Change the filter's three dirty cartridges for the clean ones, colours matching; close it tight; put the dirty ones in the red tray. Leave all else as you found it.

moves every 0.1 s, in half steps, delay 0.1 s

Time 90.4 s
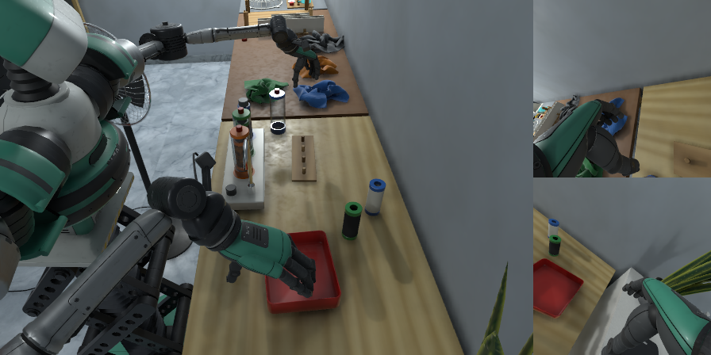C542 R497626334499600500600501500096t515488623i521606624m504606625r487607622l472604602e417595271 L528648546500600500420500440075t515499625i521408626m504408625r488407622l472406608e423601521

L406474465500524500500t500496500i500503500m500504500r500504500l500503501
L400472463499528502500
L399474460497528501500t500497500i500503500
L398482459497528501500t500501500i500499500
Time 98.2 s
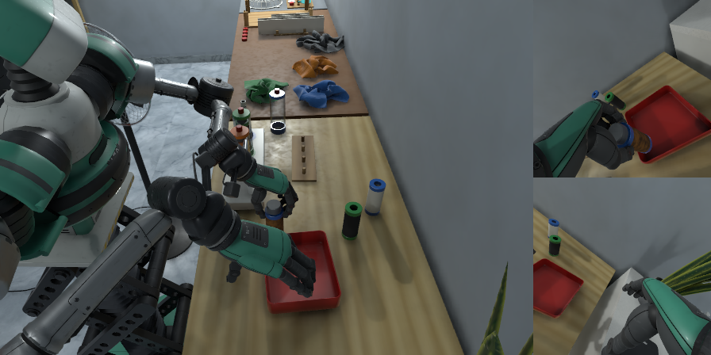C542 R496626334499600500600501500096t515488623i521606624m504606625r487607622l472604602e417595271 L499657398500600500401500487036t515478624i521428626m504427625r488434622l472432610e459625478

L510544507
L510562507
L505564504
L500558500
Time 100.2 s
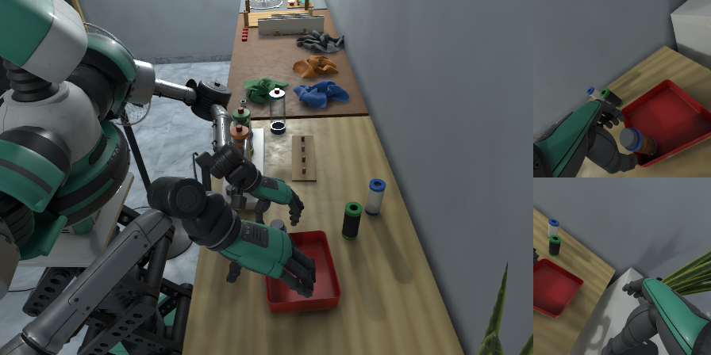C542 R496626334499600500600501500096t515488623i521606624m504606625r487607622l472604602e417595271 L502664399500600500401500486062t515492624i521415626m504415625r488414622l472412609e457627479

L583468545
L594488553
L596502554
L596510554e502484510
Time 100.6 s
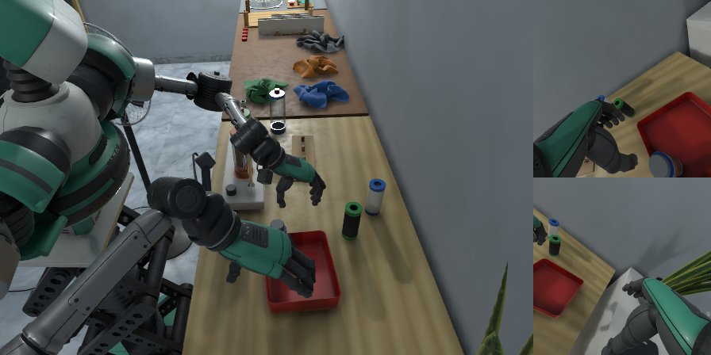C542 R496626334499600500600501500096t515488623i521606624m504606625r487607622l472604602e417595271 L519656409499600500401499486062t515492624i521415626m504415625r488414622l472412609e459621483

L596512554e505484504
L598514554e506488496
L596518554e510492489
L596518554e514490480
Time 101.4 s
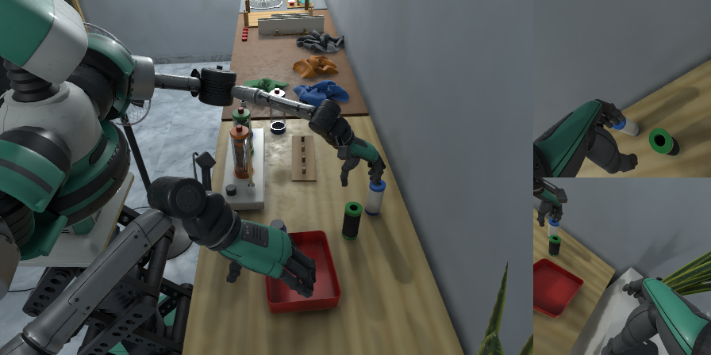C542 R496626334499600500600501500096t515488623i521606624m504606625r487607622l472604602e417595271 L558662431499600500401499486062t515492624i521415626m504415625r488414622l472412609e463616476

L562506532
L534502517
L509502504
hold
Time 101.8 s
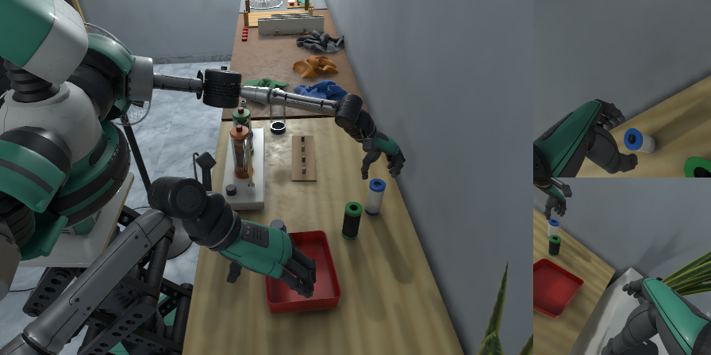C542 R497626334499600500600501500096t515488623i521606624m504606625r487607622l472604602e417595271 L571664438499600500401499487062t515492624i521415626m504415625r488414622l472412609e467612467

hold
L500516500
L501534503
L501542503
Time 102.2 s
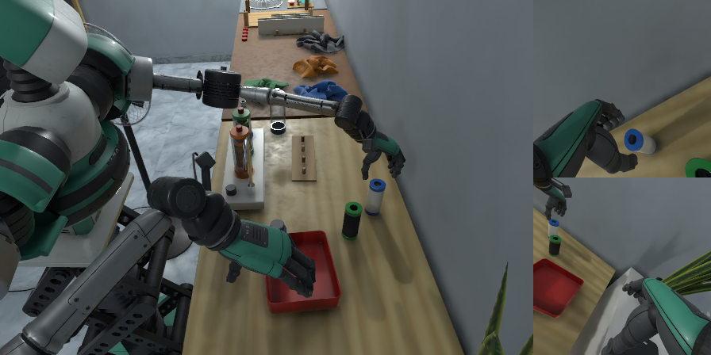C542 R496626334499600500600501500096t515488623i521606624m504606625r487607622l472604602e417595271 L571665438500600500401500487062t515492624i521415626m504415625r488414622l472412609e467613466

L501542503t500497500i500502500m500503500r500502500l500504500
L499538502t500495500i500504500m500505500r500505500l500506500
L499532502i500504500m500505500
L500518500t499500500i501500500m501500500r500504500
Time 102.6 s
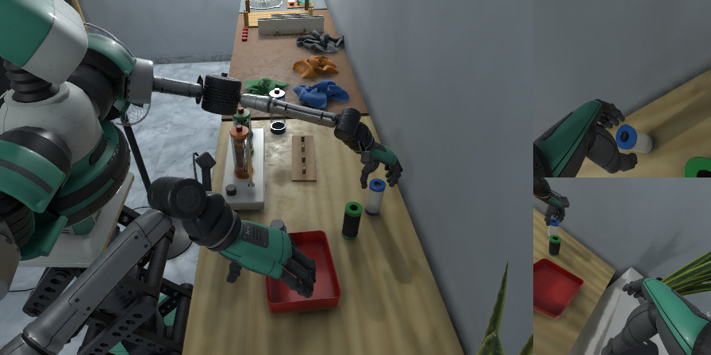C542 R496626334499600500600501500096t515488623i521606624m504606625r487607622l472604602e417595271 L571674438500600501401500487058t515490624i521417626m504417625r488416622l472416609e467616464

L500506500t500494500i500503500m500502500
Lt500499500i500502500
Lt500495500i500503500r500505500l500504500
Lt501487498i500508499m500505499r500507500l500506500
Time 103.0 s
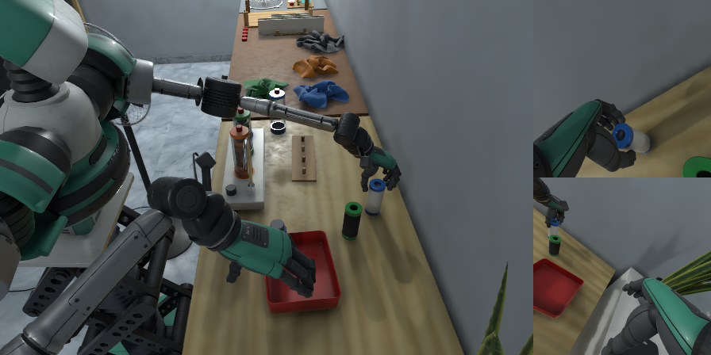C542 R496626334499600500600501500096t515488623i521606624m504606625r487607622l472604602e417595271 L571676438500600500401500487050t515485625i521420626m504420625r488420622l472418609e467617463

Lt500496500i500505500m500505500r500504500l500506500
Lt500497500i500505500m500505500r500506500l500507500
Lt499503500i500499500m500504500r500506500
Li500499500m500505500
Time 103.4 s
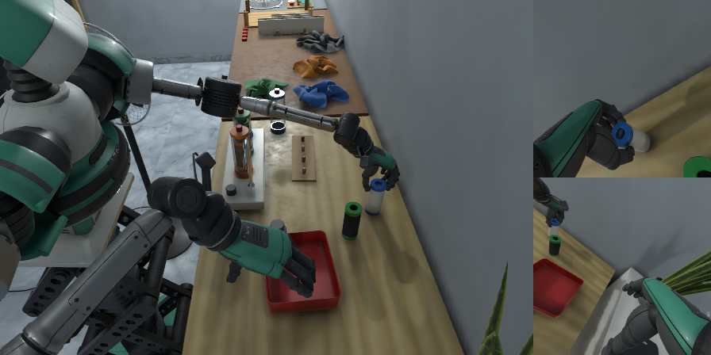C542 R496626334499600500600501500096t515488623i521606624m504606625r487607622l472604602e417595271 L571676438500600501401500487040t515480624i521425625m504425625r488426622l472425609e467617463

Lt500501500m500505500
Lt501492499i500505499m500501499
Lt502481497i500510499m500501499
Lt502472493i499514497m500504498
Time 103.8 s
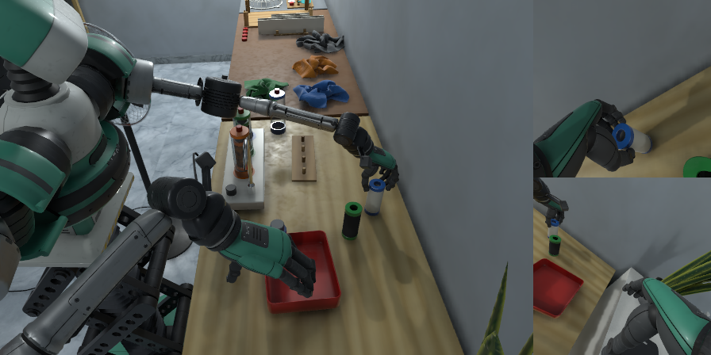C542 R496626334499600500600501500096t515488623i521606624m504606625r487607622l472604602e417595271 L571676438500600501401500487041t515482624i521425625m504428625r488431622l472428609e467617463

Lt501476494m500507498
Lt500484496i499512498r500501500l500502500
Lt501485497
hold
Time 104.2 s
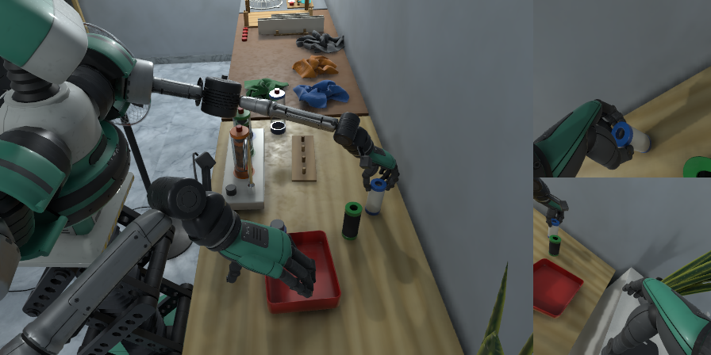C542 R496626334499600500600501500096t515488623i521606624m504606625r487607622l472604602e417595271 L571676438500600500401500487037t515478624i521426625m503426625r488431622l472429609e467617463

Li500511498
L499496502
L494474508
L485448517
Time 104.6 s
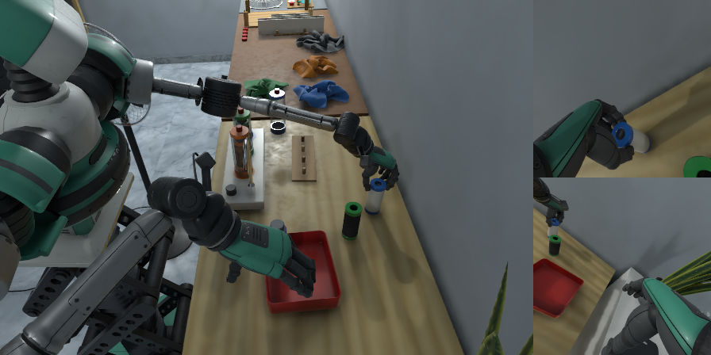C542 R496626334499600500600501500096t515488623i521606624m504606625r487607622l472604602e417595271 L571676439500600501401500487037t515478624i521426625m503427625r488432622l472430609e467617463

L465436536t501482496
L444438555
L433442570t501479495i499512498e455492611
L431446573t501477494i499514497m501508498e450484602
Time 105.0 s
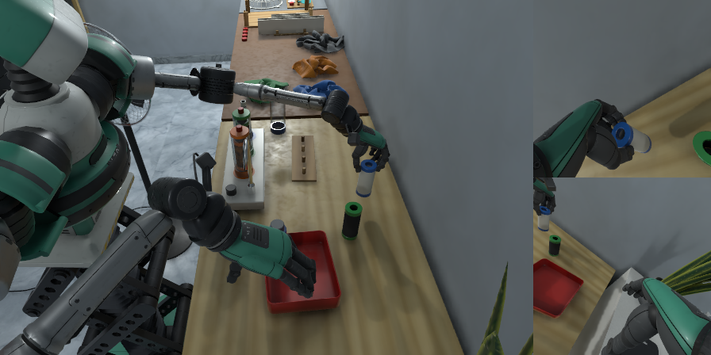C542 R497626334499600500600501500096t515488623i521606624m504606625r487607622l472604602e417595271 L562663447501600501401501487037t515478624i521426625m503427625r488432622l472430609e462616479

L429450572t502476493
L430450570i500515497
L429452572m501509498
L427454576
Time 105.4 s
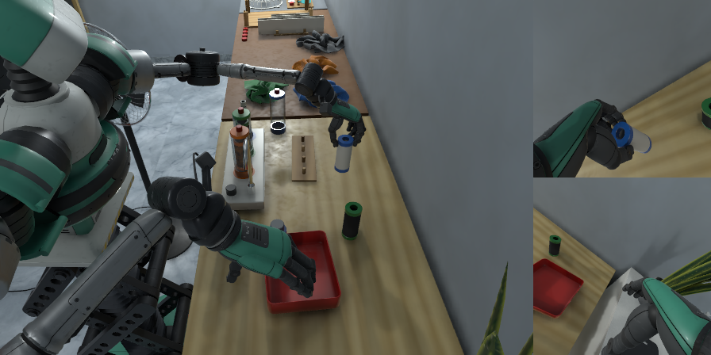C542 R496626334499600500600501500096t515488623i521606624m504606625r487607622l472604602e417595271 L548652462501600501401501487036t515477624i521426625m504426625r488432622l472430609e451613499

L427454576
L427456576
L427458576
L427458576499500502500
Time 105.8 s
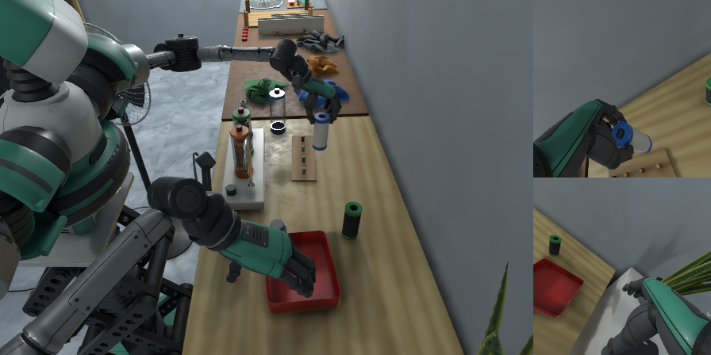C542 R496626334499600500600501500096t515488623i521606624m504606625r487607622l472604602e417595271 L531642480501600501401501487036t515477624i522426626m504426626r488432622l472430609e431606517

L427460578
L427462578
L427464578
L427466578499500502500
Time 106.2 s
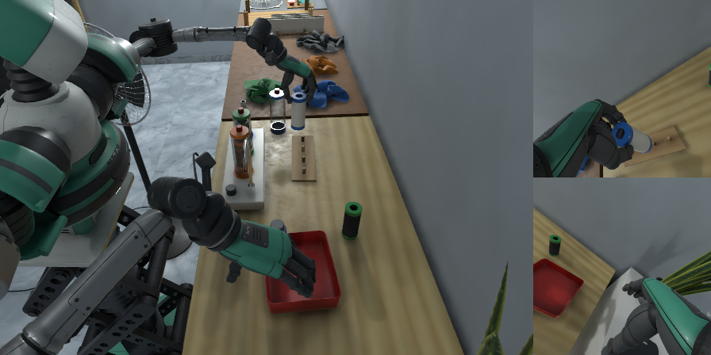C542 R496626334499600500600501500096t515488623i521606624m504606625r487607622l472604602e417595271 L517635494501600501401501487036t515477624i522426626m504426626r488432622l472430609e417599523

L426468579
L426470579
L424474579e408452493
L424478579
